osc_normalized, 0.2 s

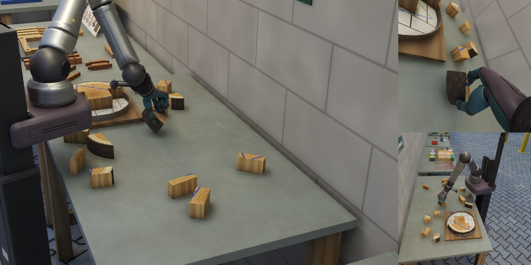R 458 30 59, 12 -19 -97, 84 55 0, 40, tips 15 19 124, 24 74 125, 7 75 125, -10 43 56, -22 42 51. Base. Camera -573 -1500 892, 56 70 -44, 78 -62 1

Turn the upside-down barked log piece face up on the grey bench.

[0.045, 0.002, -0.005, -0.305, -0.159, -0.116, 0.47, 0.000, 0.000, 0.000, 0.000, 0.000, 0.000, 0.000, 0.000, 0.000, 0.000, 0.000, 0.000, 0.000, 0.000, 0.000, 0.000, 0.000, 0.000]
